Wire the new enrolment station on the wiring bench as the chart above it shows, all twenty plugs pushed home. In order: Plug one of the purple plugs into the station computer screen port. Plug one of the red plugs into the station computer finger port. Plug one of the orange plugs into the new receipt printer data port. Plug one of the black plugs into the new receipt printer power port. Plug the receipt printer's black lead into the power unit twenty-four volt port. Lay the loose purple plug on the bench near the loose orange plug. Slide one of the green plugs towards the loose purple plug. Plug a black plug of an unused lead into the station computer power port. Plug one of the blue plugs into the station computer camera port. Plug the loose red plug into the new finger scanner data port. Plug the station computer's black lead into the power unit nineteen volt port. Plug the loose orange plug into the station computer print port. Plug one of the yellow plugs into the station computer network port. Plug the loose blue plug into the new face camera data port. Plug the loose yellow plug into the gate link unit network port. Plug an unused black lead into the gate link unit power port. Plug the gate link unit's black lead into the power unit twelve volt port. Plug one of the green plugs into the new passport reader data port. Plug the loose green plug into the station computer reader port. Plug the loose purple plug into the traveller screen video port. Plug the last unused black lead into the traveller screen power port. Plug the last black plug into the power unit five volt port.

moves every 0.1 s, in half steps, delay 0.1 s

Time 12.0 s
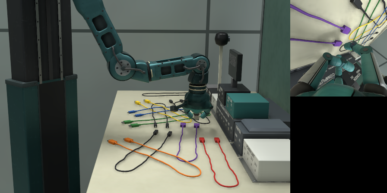C514 R548612627508576564510435576038t500530606i522513652m478513652e480556591

hold
hold
hold
hold
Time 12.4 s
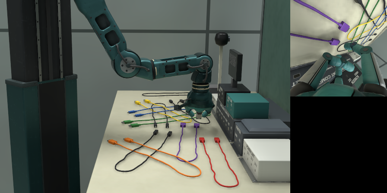C514 R549612630506576564507436576038t500530607i522513652m478513652e483555592

hold
R498514496500504500500
R493526493500506500500
R491534492500506500500
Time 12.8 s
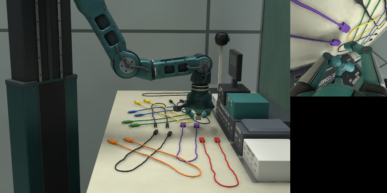C514 R549614629507576564509436576038t500530606i522513652m478513652e482555592

R495532494500506500500
R497528498
R498522499
R500512500
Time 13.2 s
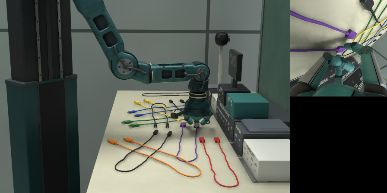C514 R548620628509576564511435576038t500530607i522513652m478513652e481556591

hold
hold
hold
Ri492495500m508495500
Ri487492495m513492495
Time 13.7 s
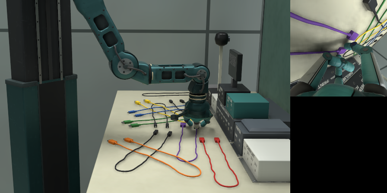C514 R548621628509576564511436576038t500530607i522513652m478513652e481556591

Ri486492495m514492495
Ri485491492m515491492
Ri485491491m515491491
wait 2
Ri486492492
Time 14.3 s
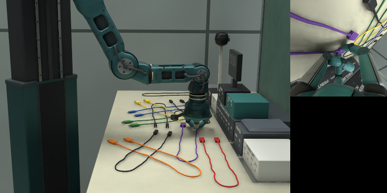C514 R548621628509576564511435576028t500530606i516509651m484509651e481556591

hold
hold
R500482500
R502466501500504500500
R504462508499520497500
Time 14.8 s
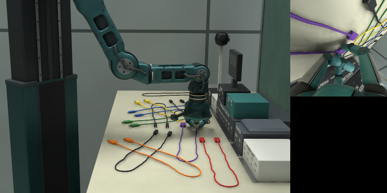C514 R548620628509576564511436576028t500530607i516509651m484509651e481556591

R505472513501540498500
R509480518501554498500
R511482522501562498500
R515484525501564498500
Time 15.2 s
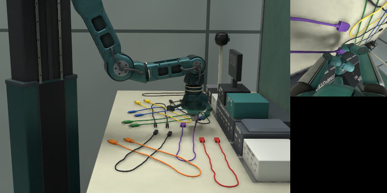C514 R550613630525576560528435571028t500530607i516509651m484509651e476558592

R515484525503564499500
R516484523503562499500
R515484525501562498500
R516484526501562498500
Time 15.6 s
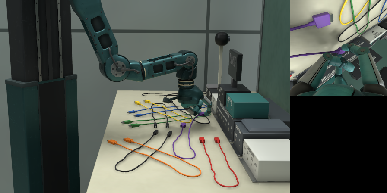C514 R553610635549576544556435551028t500530606i516509651m484509651e473559595

R516484526500560500500
R516486523500556500500
R515486520498552499500
R513490516499544497500
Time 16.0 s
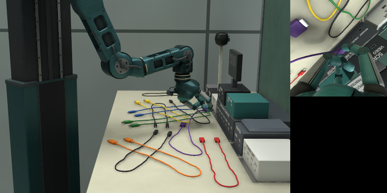C514 R557607639563575520571434524028t500530607i516509651m484509651e475557601

R512490515501538498500
R508492513500528500500
R506494509500520500500
R502496504500510500500
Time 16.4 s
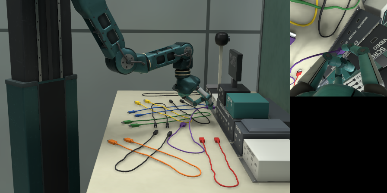C514 R559605642566575501575434504028t500530606i516509651m484509651e479554606

hold
R500500500
hold
hold
R503516499
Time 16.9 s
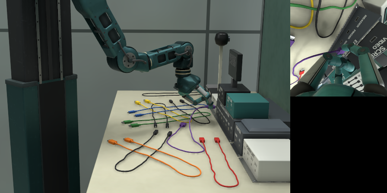C514 R560605642566575498575434501028t500530606i516509651m484509651e480553607

R504532501497500501500
R506542499496498499500
R507542500496496499500
R510534500
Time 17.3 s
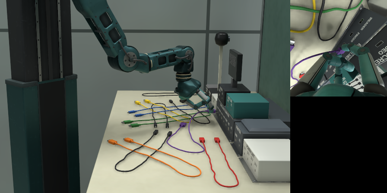C514 R560610642566575497575434502028t500530607i516509651m484509651e480553608

R512524501
R514514500
R517508500
R517502500
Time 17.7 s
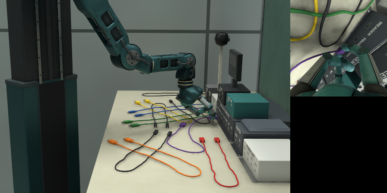C514 R563616642567575497575434504028t500530606i516509651m484509651e483551609

R513500499
R513498502
R516500501
R519500501
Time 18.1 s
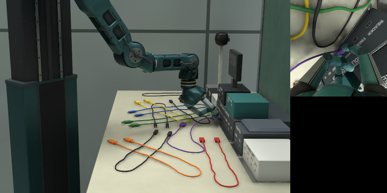C514 R565616642566575497575434504028t500530607i516509651m484509651e486549610

R524500500
R526500501
R528500502
hold
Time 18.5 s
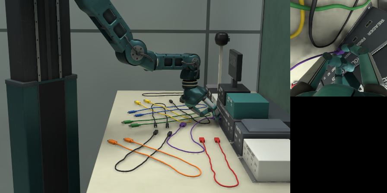C514 R566616642566575497575434504028t500530606i515509650m484509650e488548611

R523500501
R512500501
R500498500
R500498500
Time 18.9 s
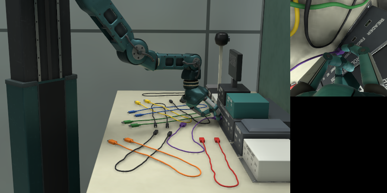C514 R567616642566575497575434504028t500530607i515509650m484509650e488548611

hold
hold
hold
Ri504502499m497502499
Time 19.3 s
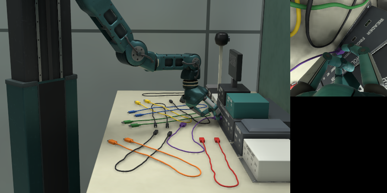C514 R567616642566575497575434504028t500530607i516509650m484509650e487548610

Ri508504499m492504499
Ri507504498m493504498
Ri508505499m492505499
Ri502501502m498501502
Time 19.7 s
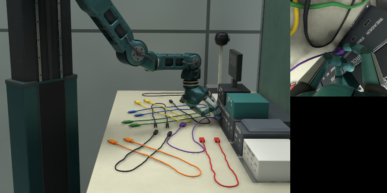C514 R568616642567574497575433504036t500530606i521512649m479512649e487548611

Ri498499503m502499503
Ri495497502m505497502
Ri497498502m504498502
hold
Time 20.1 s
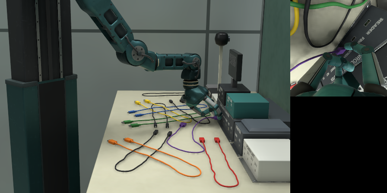C514 R568616642567575497575434504038t500530607i522513651m478513651e487548611

hold
hold
R494488498
R488474497
R477460487500494500500
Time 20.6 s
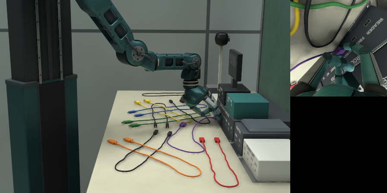C514 R567615642566575497575434504035t500530606i521512652m480512652e487549610

R469456474500484500500
R461452454502470501500
R456450436502460501500
R459458426502454501500
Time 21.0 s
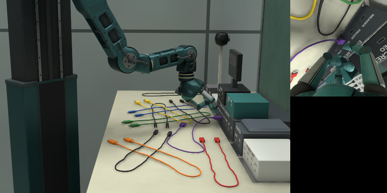C514 R561607638566575505574434512035t500530607i521512652m480512652e479555604

R468470423500452500500
R479482425499452502500
R486490428499452502500
R492496429501454503500
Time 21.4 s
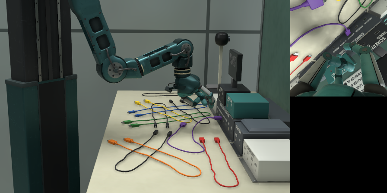C514 R554600623560575527567434535035t500530607i521512652m480512652e471560593

R495500429501454503500
R498504428499452502500
R502508429499452502500
R510516429499452502500
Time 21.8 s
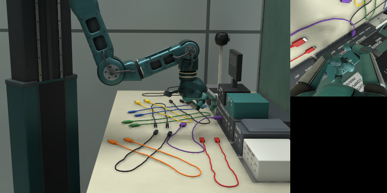C514 R553599609546576546553435555035t500530606i521512652m480512652e471560587

R517524429499452502500
R525534432499454502500
R529540440499458502500
R529538454499468502500
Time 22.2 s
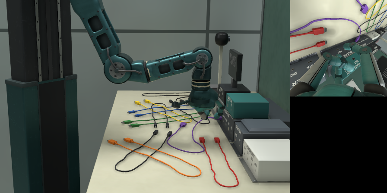C514 R555604595528576559532435569035t500530607i521512652m480512652e480557580

R524532468497478501500
R517522478498486499500
R512516486498490499500
R507508493
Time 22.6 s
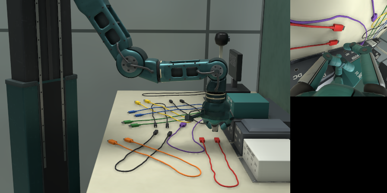C514 R560611588516576563519435574035t500530606i521512652m480512652e489551576

hold
hold
hold
R499512502500496500500
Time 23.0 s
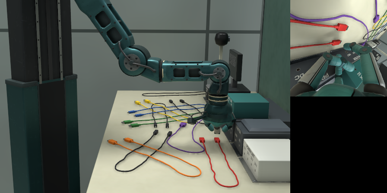C514 R561612587515576563518436574035t500530607i521512652m480512652e491550576

R501526503500494500500
R501534503500494500500
R501532503500496500500
R500528500
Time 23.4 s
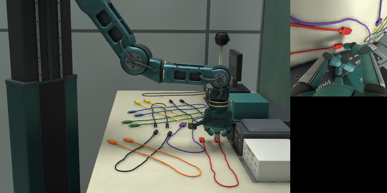C514 R561617587513576563515435575035t500530606i521512652m480512652e492549575

R500520500
R500510500
hold
Rm499501500
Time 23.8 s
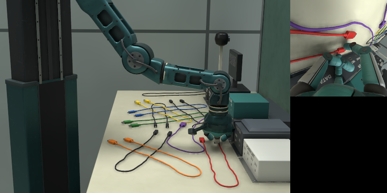C514 R561621587512576563515435575035t500530606i521512652m480512652e493549575

hold
Ri492495500m508496501
Ri485491493m500500501
Ri485491492m511494498
Ri485491491m516491492
R500502500i486492490
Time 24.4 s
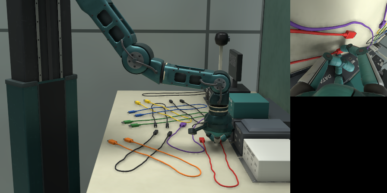C514 R561620587512576563515435575026t500530607i511506649m481511654e493549575

Ri486492490
Rm515491492
hold
hold
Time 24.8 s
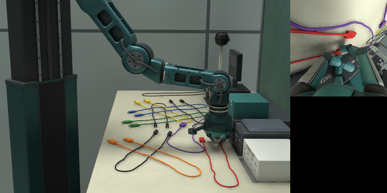C514 R561620587512576563514435575025t500530607i510506648m482510653e493549575

hold
R499484502
R498466506499502502500
R494456523500516500500
R487462544500534500500
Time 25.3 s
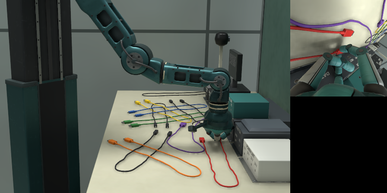C514 R561617588513577563515436575025t500530606i510506648m482510653e492549576

R482466565502548501500
R483468575503554499500
R484474576503556499500
R488480574503554499500
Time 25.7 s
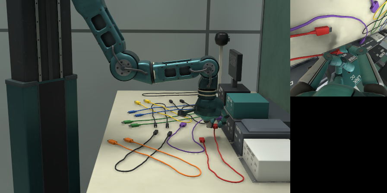C514 R559610599531577556537436567025t500530607i510506648m483510653e481556582

R491484574503552499500
R493486575503550499500
R493488575503548499500
R494492576502548501500
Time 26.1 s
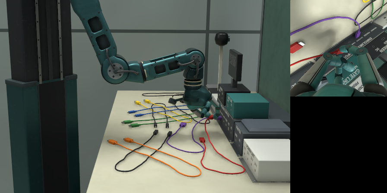C514 R557606614550576542558435549025t500530606i510506648m483510653e474559589

R497494575502548501500
R499494577503548499500
R499496579501548498500
R501498583501550498500
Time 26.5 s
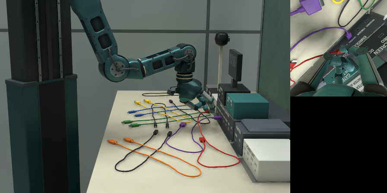C514 R556605629561576523571435526025t500530607i510506648m483510653e473559596

R507500582503548499500
R513500577503544499500
R516498569500536500500
R516498559500530500500
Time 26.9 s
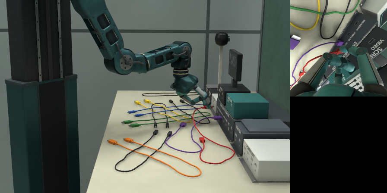C514 R558605645566575502575434501025t500530606i510506648m483510653e478554607

R511498544503522499500
R509500530503516499500
R504500515
R501498506500502500500
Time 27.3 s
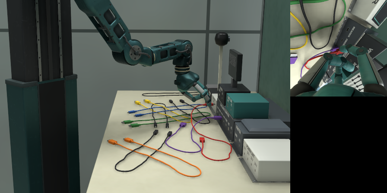C514 R560605655566575491574434488025t500530607i510506648m483510653e484548616

hold
hold
R501518498
R504536498501498503500
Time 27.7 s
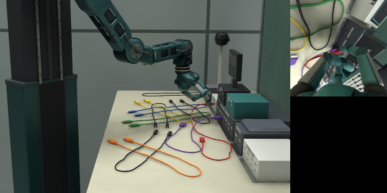C514 R560605655566575490574434487025t500530606i510506648m483510653e485547617

R507544497502498504500
R510542500502498504500
R511534498
R513522499
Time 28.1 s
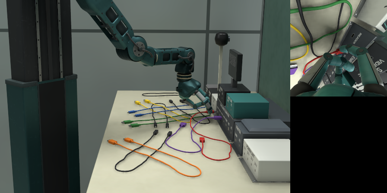C514 R562614655564576491575436487025t500530607i510506648m483510653e487545618

R514510500
R514504500
R513500499
R510500500
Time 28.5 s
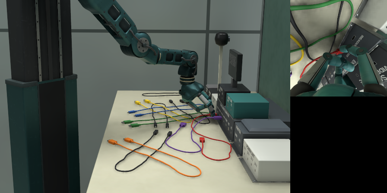C514 R565616655564576491575436487025t500530606i510506648m483510653e490542619

R512498501
R514498500
R516500498
R517498500
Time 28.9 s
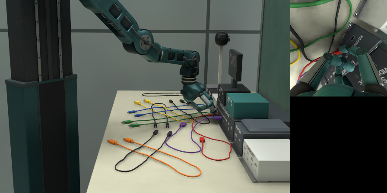C514 R566616655563577491576436487025t500530607i510506648m482510653e493540620

hold
hold
R513500499
hold
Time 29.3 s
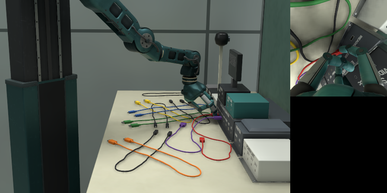C514 R567616655563577491576436487025t500530606i509505647m482511653e494538621

hold
R514498500
R516500501
R518500498
R519498496
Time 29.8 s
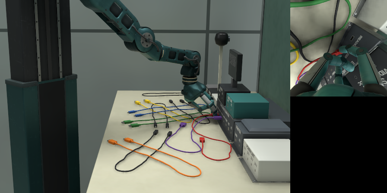C514 R567616655563577491576436487025t500530606i509505647m481511653e494538621

R517500497
R516500498i490494494
hold
R515500496
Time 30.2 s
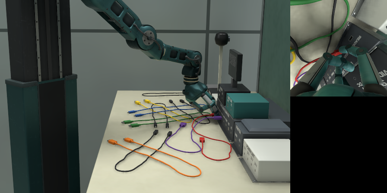C514 R568616655563577491576436487025t500530607i509505646m481511653e496536622

R509500497t500499499
R502498497
R501498498i491495495
hold
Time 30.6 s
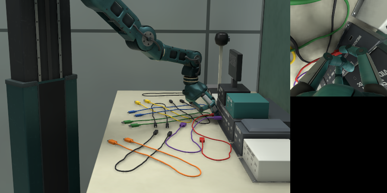C514 R568616655564577491576436487025t500529606i509505647m481511653e495537621

hold
hold
Rt500501501i506503499m500500499
Ri507504499m499500498
